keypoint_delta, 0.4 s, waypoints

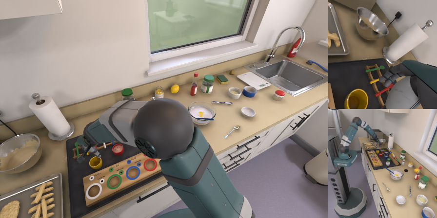R -326 634 369, 3 100 0, -84 3 55, 69, tips 15 5 125, 24 88 125, 6 88 125. Base. Head -2 44. Camera 752, 0 70 71, 100 0 0

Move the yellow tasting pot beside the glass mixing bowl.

R497518490488503501497499498t500500500i500500500m500499500 B500500500
